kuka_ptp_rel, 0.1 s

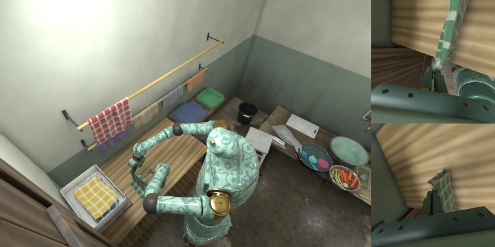R joints 70 12 -76 61 89 -73 -81, 602 -21 977, 26 33 -91, -49 -77 -42, 2. L joints 96 11 -121 104 102 -98 95, 418 99 975, 24 34 -91, -48 -77 -41, 7. Torso joints 429. Base. Camera 188 570 2275, 7 -64 -76, -99 -15 4

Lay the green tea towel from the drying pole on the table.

R: PTP_REL {A1 -1.23, A2 1.52, A3 0.11, A4 1.57, A5 -0.46, A6 1.09, A7 -0.33}
R: GRIP(0.0)
L: PTP_REL {A1 -0.93, A2 -1.65, A3 -0.36, A4 -1.28, A5 0.04, A6 -0.09, A7 0.64}
L: GRIP(5.5)
